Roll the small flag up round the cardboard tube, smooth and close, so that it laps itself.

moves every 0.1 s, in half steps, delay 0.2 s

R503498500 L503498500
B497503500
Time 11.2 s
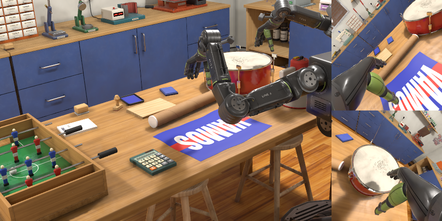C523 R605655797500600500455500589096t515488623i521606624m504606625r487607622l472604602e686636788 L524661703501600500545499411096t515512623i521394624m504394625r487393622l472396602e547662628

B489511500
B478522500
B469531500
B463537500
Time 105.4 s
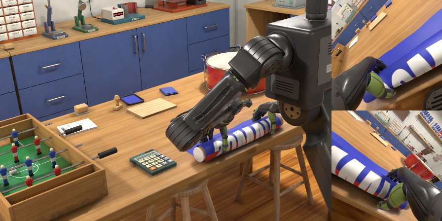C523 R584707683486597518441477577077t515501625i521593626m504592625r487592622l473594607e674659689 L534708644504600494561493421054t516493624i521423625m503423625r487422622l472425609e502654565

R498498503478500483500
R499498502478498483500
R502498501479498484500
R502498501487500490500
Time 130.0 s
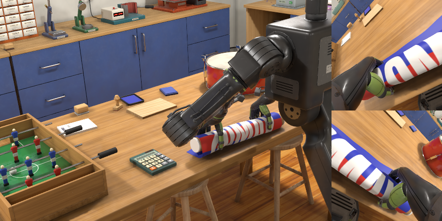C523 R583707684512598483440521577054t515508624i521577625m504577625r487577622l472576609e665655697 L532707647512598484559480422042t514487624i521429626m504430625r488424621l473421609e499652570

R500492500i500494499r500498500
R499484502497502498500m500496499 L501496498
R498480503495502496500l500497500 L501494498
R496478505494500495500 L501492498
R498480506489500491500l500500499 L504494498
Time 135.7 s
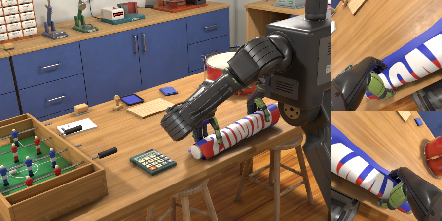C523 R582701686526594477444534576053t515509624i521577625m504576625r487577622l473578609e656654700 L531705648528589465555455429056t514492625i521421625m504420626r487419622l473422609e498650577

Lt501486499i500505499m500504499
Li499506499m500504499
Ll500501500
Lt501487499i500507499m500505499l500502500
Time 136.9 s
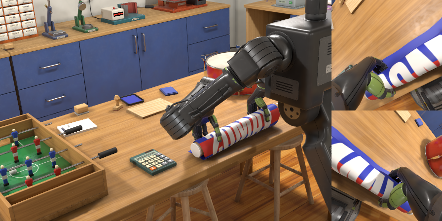C523 R582701686524594475444534575052t515510624i521577625m504576625r487577622l473578609e658653700 L531702648529588463554453430055t515492624i521422625m504421625r487419621l472424609e498650578

R503498500 L498490499
R506498502 L497496498r500501500
R508498503 L496498495
L495498494e494492498
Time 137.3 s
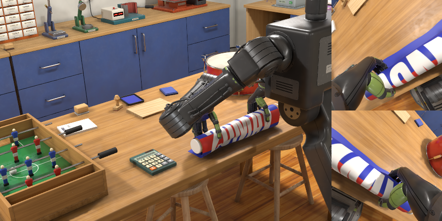C523 R582701686520594473442534574052t515510624i521577625m504577625r487577622l473578609e660653700 L531700648529588463554453430055t515491624i521421625m504420625r487419621l472424609e497649579

Ri500493499 L496498495499498502500t500487499m500505499r500501500l500501500
R503498502 Li499508499r500501500
Lt500489499i499508499m500505499
Lt500493499i499507500m500505500r500501500
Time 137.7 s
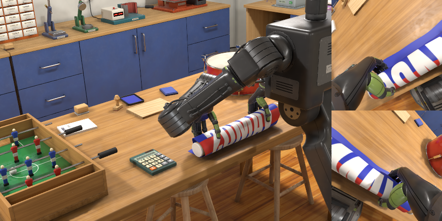C523 R582701686520594473442534574052t516510624i521577625m504577625r487577622l473578609e661653700 L530699648529588463554453430050t516487624i522422625m504422625r487421621l473425609e496648578

Lt500493499r500501500l500501500
Lm500504500
Li500506499
Lt500497500
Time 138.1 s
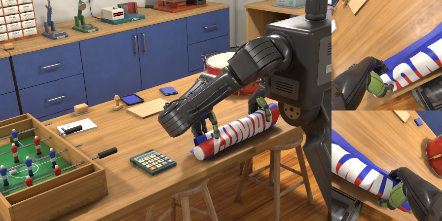C523 R583701687520594473442534574052t516510624i521577625m504576625r487577622l473578609e661653700 L530699648529588463554453430036t515479624i521428625m504429624r487422621l473425609e496648578

Lt500498501i500504500m500501501
Lt500499500i500503500
Lt500499500
Lm500501500
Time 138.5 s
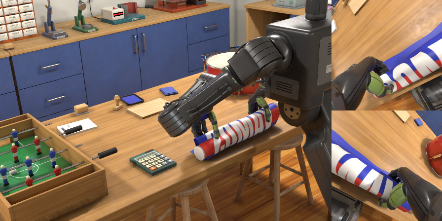C523 R583701687520594473442534574052t516510624i521577625m504576625r487577622l473578609e661653700 L530699648529588463554453430035t515480624i521430625m504431624r487422621l473426609e496648578

hold
Lt500499500
hold
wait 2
Lt500499500
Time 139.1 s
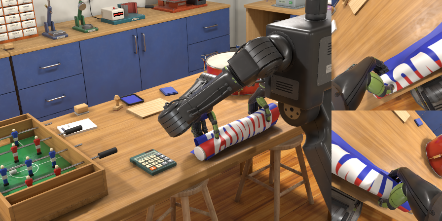C523 R583701687520594473442534574052t516510624i521577625m504576625r487577622l473578609e661653700 L530699648529588463554453430035t515481624i521430625m504431625r487422621l473426609e496648578

hold
hold
hold
hold
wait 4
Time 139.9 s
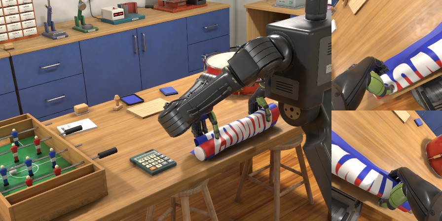C523 R583701687520594473442534574052t515509624i521577625m504576625r487577622l473578609e661653700 L530699647529588463554453430036t516482624i521430625m504431625r487422621l473426609e496648578

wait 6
R501498498 Lt500499500i500501500m500499500r500499500
L501500496t499504501i500494501m500493501r500495501l499494501
L502500494t499514501i500482501m500482501r500487501l499484499
Lt500519500i500476500m500481501r500484500l500482498
L504498498503500502500i500482499m500482499r500488499l500485497
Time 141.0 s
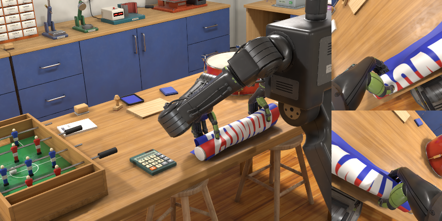C523 R583701687520594473442534574052t515509624i521577625m504576625r487577622l473578609e661653700 L530699647529588463554453430039t515483625i521429626m504429625r487420622l472424610e496648578

L505498496506502505500
L506502495511502509500
L506506495517500514500l500498499
L506508495522500517500m500499500
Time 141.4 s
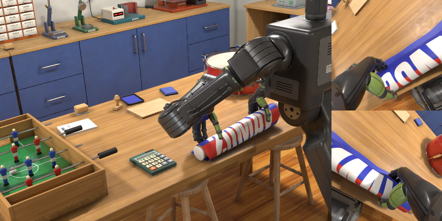C523 R583701687520594473443534575052t516509624i521577625m504576625r487577622l473578609e661653700 L531700647527589464555455429081t515501625i521405626m504406626r487404621l472405607e496648577

L506510492524500518500
L509514492524500518500
L511514493522500517500
L508510493519500515500
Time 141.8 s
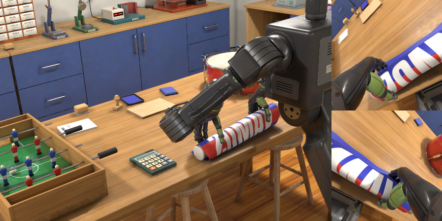C523 R583701687520594473443534575052t516509624i521577625m504576625r487577622l473578609e661653700 L531702646516596479559473424083t515502625i521404626m504404625r487404621l473405607e498650571

L506506495514500511500
L502502497508500506500
L501500498
hold
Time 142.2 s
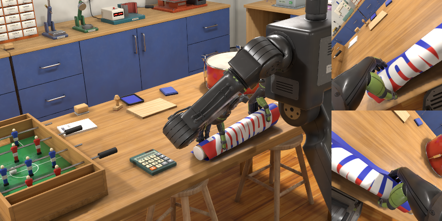C523 R583701687520594473443534575052t516509624i521577625m504576625r487576622l473578609e661653700 L533705645505600493561491421083t515502625i521404626m504404625r487404621l473405607e500652566

hold
hold
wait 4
R500508500494500495500 L500500503491500493500
R500520500487500490500 L498502506481500485500
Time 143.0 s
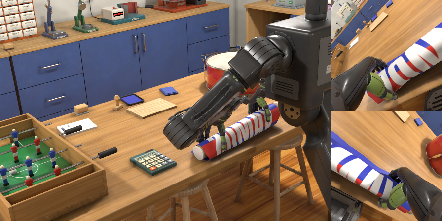C523 R583701687520594473443534575052t516509624i521577625m504576625r487576622l473578609e661653700 L532705645504600494561492421083t515502625i521404626m504404625r487404621l473405607e500652566

R499522502486500489500m500496500 L497504508476500482500
R500520500487500490500 L498502506476500482500
R501516498492500494500 L499502504484500485500e494492523
R501510498m500496499 L500504503490500490500
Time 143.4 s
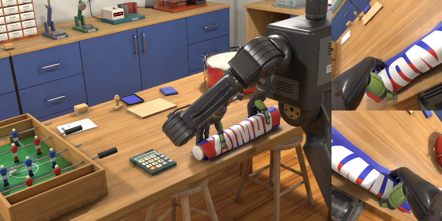C523 R583705687527590465445544571052t516510624i521576625m504576625r487577622l473578609e659653700 L532706646515597480559475423083t515502625i521404626m504404625r487404621l473405607e499652570

R501506498 L500506500
R501506498 L501506498
hold
hold
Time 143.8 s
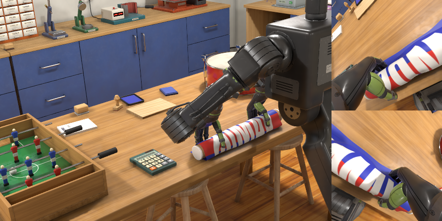C523 R583708687528588462446547570051t516510624i521576625m504576625r487577622l472578609e658654699 L532707647521594474557466425083t515502625i521405626m504405625r487404621l473405607e498651573

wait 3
R501500498
R500504500 L500502497
R496502505 L496502502i501499499m500498500
R491502511 L490502510
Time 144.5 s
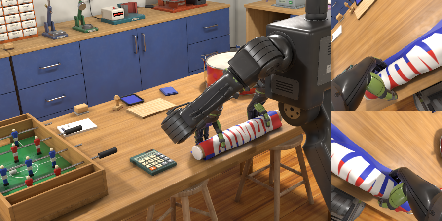C523 R583708687528588463446547570051t515509624i521576625m504576625r487577622l472578609e658654699 L532707647521594474557467425082t515502625i521405626m504405625r487404621l473405607e499651573

R485502519 L485502519
R480502525r500498500 L482502524i500498500
R478502528 L478500528
R477502530 L477500530m500497501
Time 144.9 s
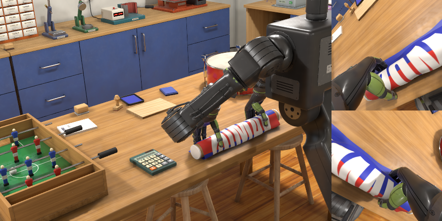C523 R580708690528588463446547570051t515509624i521575625m504575625r487576622l473578609e657654700 L530707650521594474557466425082t515502625i521405625m504405625r487404621l473405607e498651575

R478500531 L477500530i500498500m500497501
R478500531e477490510 L477500530
R478502528 L478502528m500496500
R479502527 L480502525i500501500
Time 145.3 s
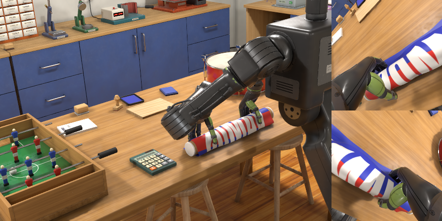C523 R575708696528588463446547570051t515508624i521575625m504575625r487576622l473578609e652653701 L525707657521594474557466425083t515502625i521403625m504406626r487404621l473405607e498650579

R486500522501500498500 L484500521m500495500
R491500515 L486500515m500494500
R494502508
hold
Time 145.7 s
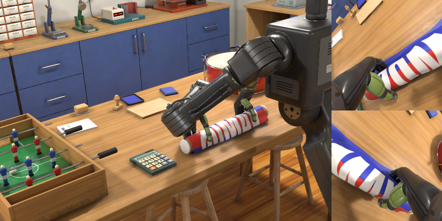C523 R571708702529588463446547570051t515508624i521575625m504575625r487576622l473578609e648652702 L521707662521594474557466425082t515502625i521404625m504406625r487404621l473405607e498650583

Lm500495500
Lm500495500
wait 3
R501496498t501514500i499497500m500498500l500500501 L500496500
R502492497t500506501i500505502m500506501r500506500l500506501 L500492500
R501490498502500501500t500495501i500515501m500516500r500515500l500513499 L501490498500498500500
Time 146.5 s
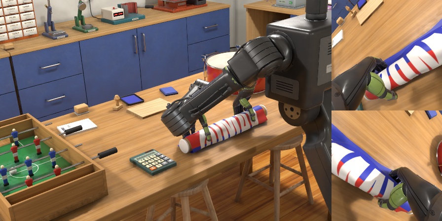C523 R570708703529588463446547570051t515508624i521574625m504574625r487576622l473577609e647652702 L520707662521594474557467425083t515502625i521404625m504404625r487404621l472404607e498650584

R501490498503500502500t500488500i500519500m500519500r500516500l500514497 L501490498502498504500m500500499
R501492498506502505500i500518499r500513499 Lm500503500
R501496498509502507500i500515498m500510499 L503498500503500502500m500504500
R500500497513500510500i500511498m500506499 L502500501505500504500
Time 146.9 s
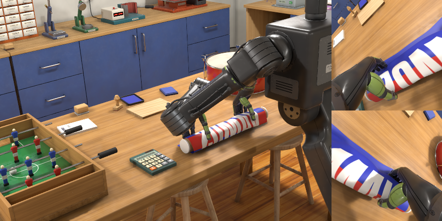C523 R570707702528589464445546570068t515504625i521586626m504588626r487590622l472590608e647651703 L520706663520595474558467426085t515502625i521404625m504400625r487404621l472404607e498649584

R498498496514500511500r500501500 L502500501506500505500t500497500i500503500m500501500r500505500l500503501
R497496498514500511500m500499500 L500498500506500505500t500500499i500501500r500500501l500499499
R498496499513500510500i500497500 L500498500505500504500i500499500r500499500
R500496497509500507500i500494501 L502500501503500502500t500502500
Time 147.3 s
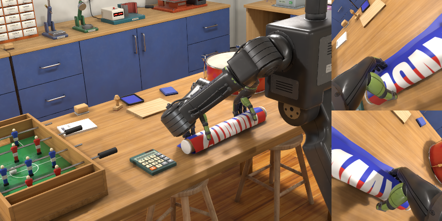C523 R569706703521594472443535574087t515498624i521601624m504598625r487596621l472594607e650652702 L520706663517596477559472425082t515501625i521405625m504404625r487405621l473406607e498650583

R500496497508500506500m500499500 L502500501503500502500
hold
hold
Lt500499500
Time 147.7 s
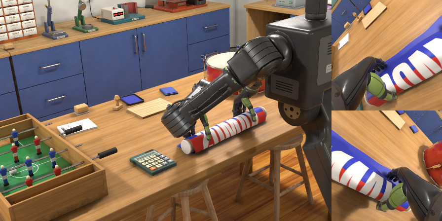C523 R569706703515597480441525577084t515498624i521597625m504597625r487596621l472594607e653653701 L520706664515597480560475424084t515503624i521404625m504404625r487404621l473407608e499650582

hold
hold
R504498495502500501500 L505498494e494494498
R507498491503500502500 L510498487502500501500
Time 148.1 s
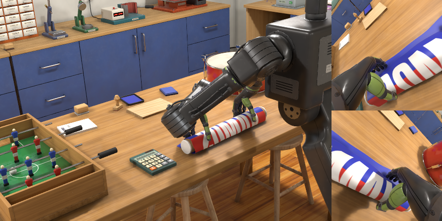C523 R569706703515597480441525577084t515498624i521596625m504596625r487596621l472594607e653653701 L520706664515597481560475424084t515503624i521404625m504404625r487404621l473407608e499650582

R511498486505500504500 L512498484503502502500
R511496486505500504500 L516498482505502504500
R511492486503498502500 L516496482
R513490487 L515492481502500501500
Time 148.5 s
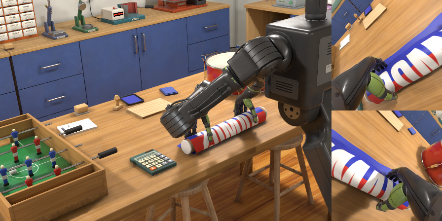C523 R570706701513598483440522577084t515498624i521596625m504596625r487596621l472594607e654653701 L522706661514597482560477423084t515502624i521404625m504404625r487404621l473407608e498650580

R511490489 L514490483
R510488487 L514490483
R510488487 L514488483
R510488487 L514486483
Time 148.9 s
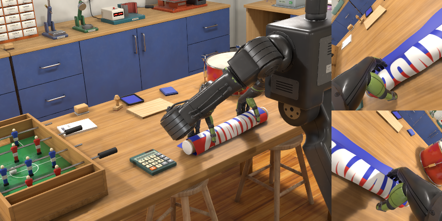C523 R572704698513598484440520577084t515498624i521596625m504596625r487596621l472594607e657653700 L525705658513598483560479423084t515502624i521404625m504404625r487404621l473407608e498650577

R510490487 L512488484
R510490487 L512490484
R510490487e505494504 L514490483i500501500
R509490489 L512490484
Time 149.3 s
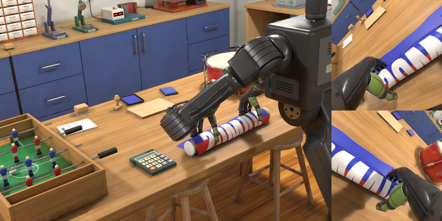C523 R574702696513598484440521577084t515498624i521596625m504596625r487596621l472594607e658653700 L527702654513598483560479423084t515502624i521404625m504404625r487404621l473407608e498650576

R506492492 L510492487
R505496494 L507494491
Li500501501
Lm500501500
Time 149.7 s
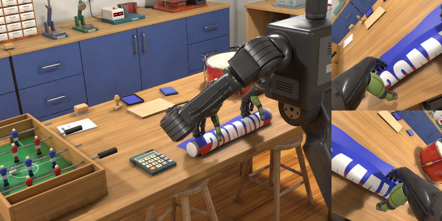C523 R576701694513598484440521577084t515498624i521596625m504596625r487596621l472594607e659652701 L529701651513598483560479423083t515502624i521404625m504404625r487404621l473407608e498650574

hold
hold
R496498505 L495500506
R491500511502500501500 L490502513502498501500i499501500
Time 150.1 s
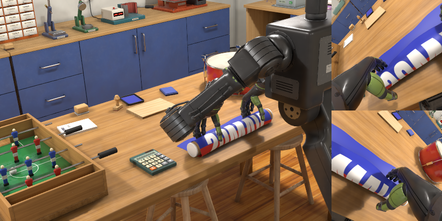C523 R576701694513598484440521577084t515498624i521596625m504596625r487596621l472594607e659652700 L530700651513598483560479423083t515502624i521404626m504404625r487404621l473407608e498650574

R493506509511496509500 L490506513511494509500
R498514503518492516500 L495514509521490516500i500499499
R502518497518494516500 L500518503521492516500
R505516494514498511500 L504518498513498513500
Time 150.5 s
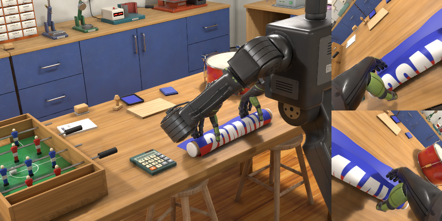C523 R574702696509599489437514577084t515498624i521596625m504596625r487596621l472594607e659653700 L527702654509599489563486424082t515502624i520405626m504404625r487404621l473407608e498650574

R502510497
L500502500502500501500
L499500502
hold
